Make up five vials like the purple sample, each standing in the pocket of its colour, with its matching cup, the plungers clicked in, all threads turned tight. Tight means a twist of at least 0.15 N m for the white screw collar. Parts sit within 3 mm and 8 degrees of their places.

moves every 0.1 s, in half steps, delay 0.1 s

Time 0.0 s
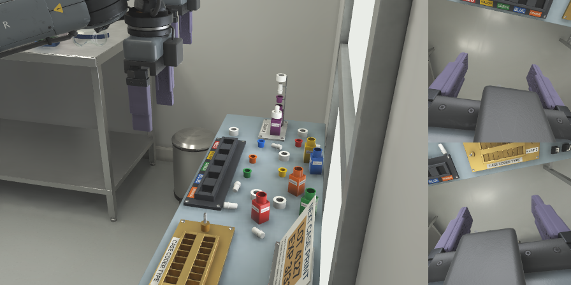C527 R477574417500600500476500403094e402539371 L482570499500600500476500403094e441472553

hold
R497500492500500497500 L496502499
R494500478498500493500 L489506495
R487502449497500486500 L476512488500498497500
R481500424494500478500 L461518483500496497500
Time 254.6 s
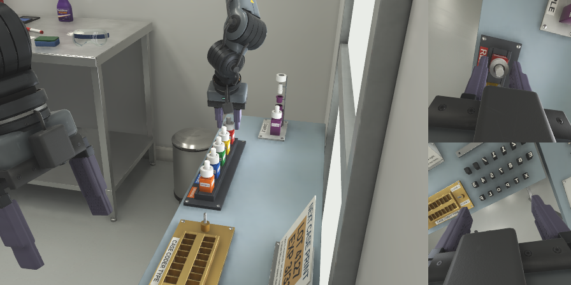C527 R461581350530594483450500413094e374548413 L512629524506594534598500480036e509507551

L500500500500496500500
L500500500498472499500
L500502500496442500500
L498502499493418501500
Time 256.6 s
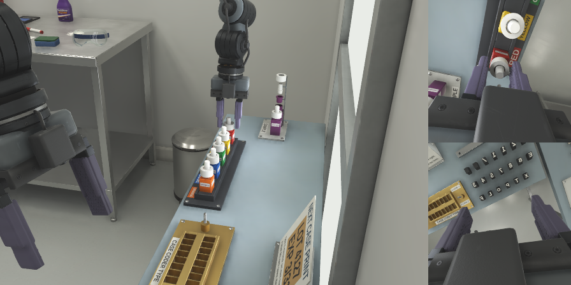C527 R461581350530594483450500413094e374549413 L512629523500599488400500506036e495498571

L500502500506396501500
L499502502507396504500
L500500500506396505500
L500500500506396505500
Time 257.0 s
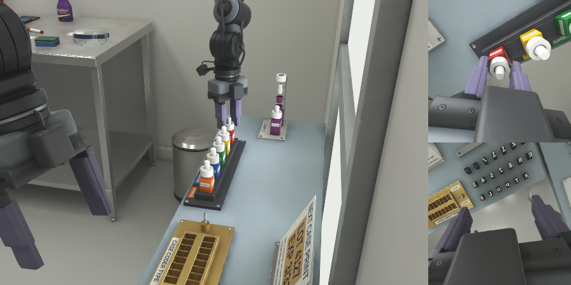C527 R461581350530594483450500413094e374549413 L512629523504600495426500432036e492500571

L499502502503398506500
L500502500502412505500
L500500500502430505479
L498500499500460504500
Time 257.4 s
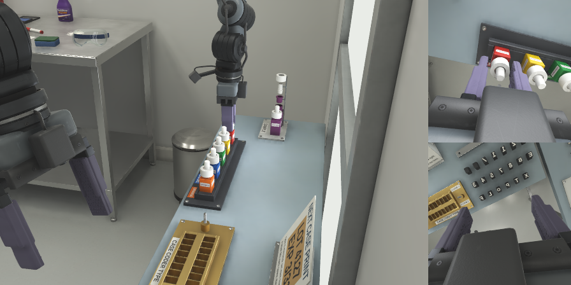C527 R461581350530594483450500413094e374549413 L512629523501600500494500400036e490504570

hold
hold
hold
hold
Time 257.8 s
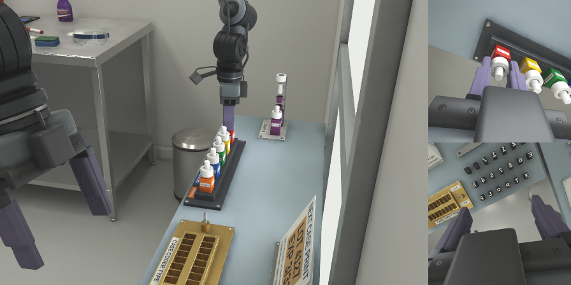C527 R461581350530594483450500413094e374549413 L512629523500600500500500400027e490504570

hold
L500502500
L500504500500504500500
L500504500500528500500
L500504500500558500500
L500504500500582500500e517492493
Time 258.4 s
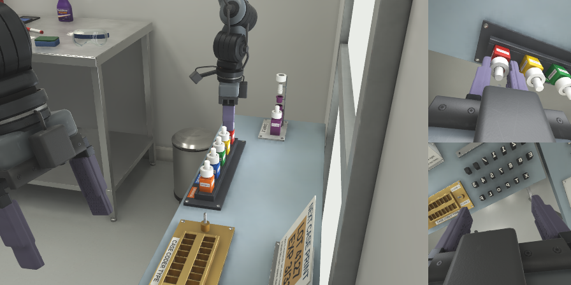C527 R461581350530594483450500413094e374549413 L512630523500600500478500402027e490504570

L500504500500598500500
L500502500500604500500
L500502500500604500500
L500502500500606500500
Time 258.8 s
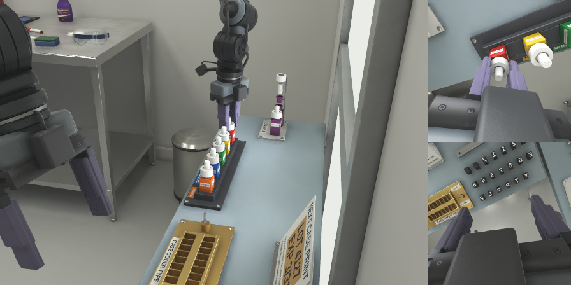C527 R461581350530594483450500413094e374548413 L512630523500600500417500445027e494502569

L500502500500606500500
L500502500500604500500
L500502500500604500500
L500502500500604500500
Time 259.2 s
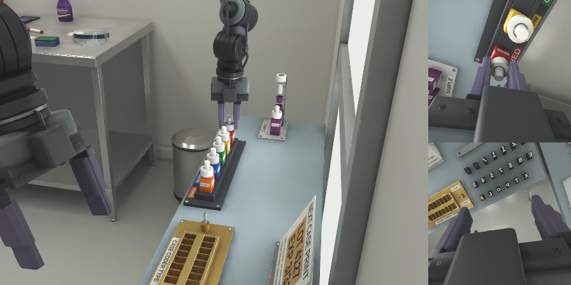C527 R461581350530594483450500413094e374548413 L512630523500600500401500512027e495501569

L500502500500604500500
L500502500500604500500
L499502502500604500500
L499502502501604498500
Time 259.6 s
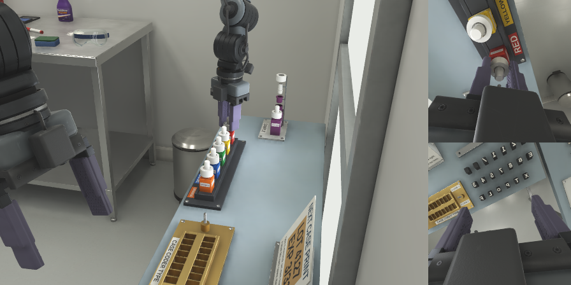C527 R461581350530594483450500413094e374548413 L512630523500600499439501579027e497500568

L499502502501604498500
L499500502502604501500
L499500502502604501500
L499500502500604500500
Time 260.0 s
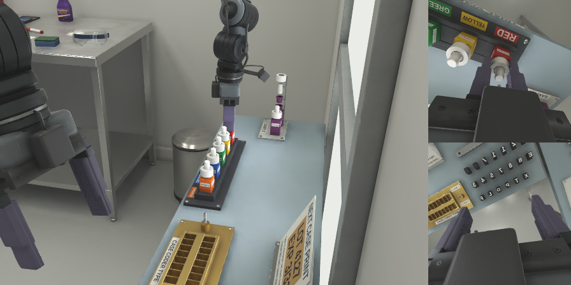C527 R461581350530594483450500413094e374549413 L512630523500600499524501597027e499499567

L499500502500604500500
L499500502500604500500e514494491
L499500502500604500500
L501500503501604498500
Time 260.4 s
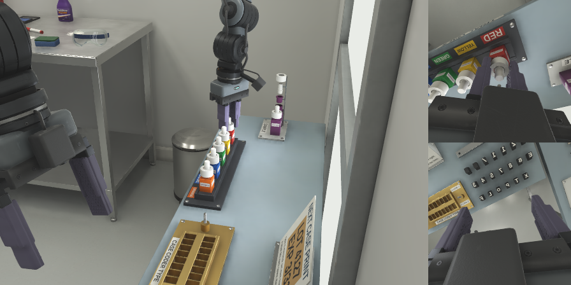C527 R461581350530594483450500413094e374548413 L512630523500600499586501551027e501498566

L499500502501602498500
L500500500502592501500
L501500498502574501500
L501500498500544500500
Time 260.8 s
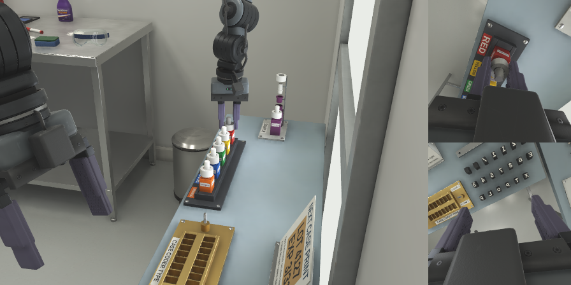C527 R461581350530594483450500413094e374548413 L512630523500600501599500488027e502497565

hold
hold
L500500500500504500510
L500500500500504500509
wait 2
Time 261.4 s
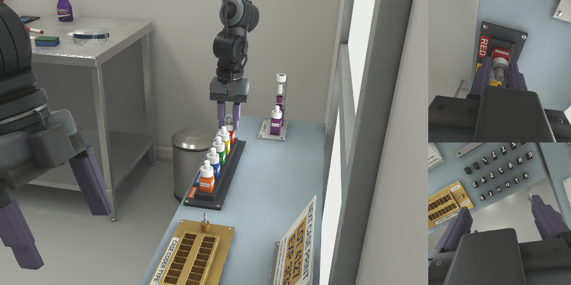C527 R461581350530594483450500413094e374548413 L512630523500600500598500482027e502497565

hold
hold
L500498500
L500484500
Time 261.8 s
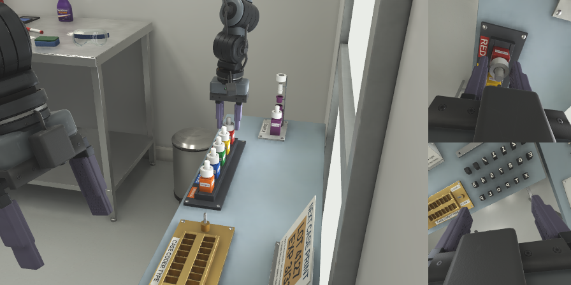C527 R461581350530594483450500413094e374548413 L512630523500600500598500481036e502497565

L500466500500500500524
L500438500500498500500
L502414496499496502500
L506402485500492500500
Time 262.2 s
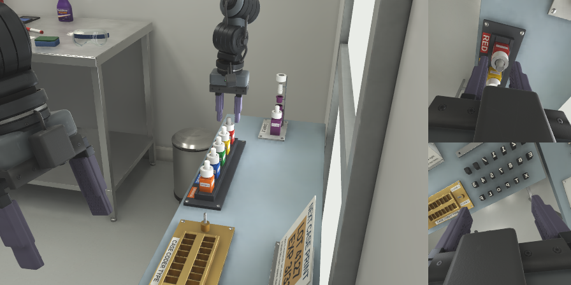C527 R461581350530594483450500413094e374548413 L511622523500600500598500481036e502492568

L505402469500488500500
L508422446500486500500
L512446430500486500500
L510480429500490500500
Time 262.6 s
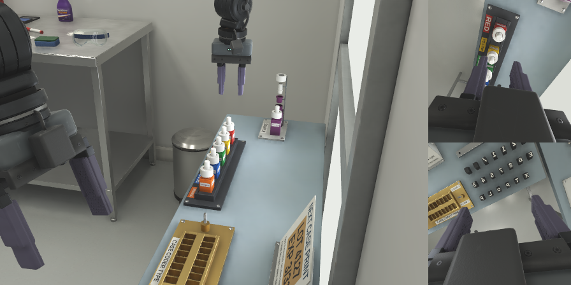C527 R461581350530594483450500413094e374548413 L513602517500600500599500489044e501482571

L508508441499494502500
L505518464500496500500
L503516486500498500500
L500510500
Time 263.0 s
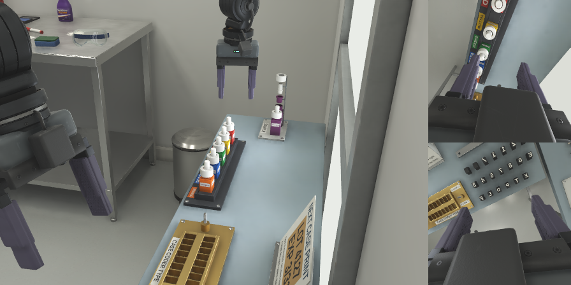C527 R461581350530594483450500413094e374548413 L515601504500600500600500495060e506490565

hold
hold
hold
hold
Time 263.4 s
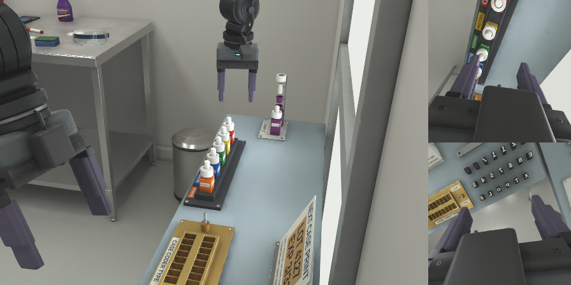C527 R461581350530594483450500413094e374548413 L515602504500600500600500495060e506490565

hold
hold
hold
hold
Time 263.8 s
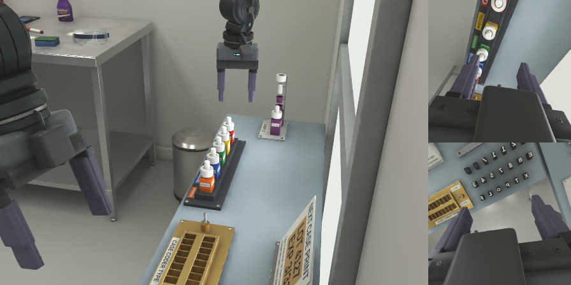C527 R461581350530594483450500413094e374548413 L515602504500600500600500495060e506490565

hold
hold
hold
hold
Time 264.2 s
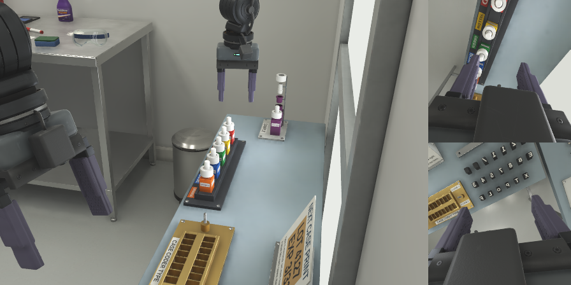C527 R461581350530594483450500413094e374548413 L515602504500600500600500495060e506490565

done
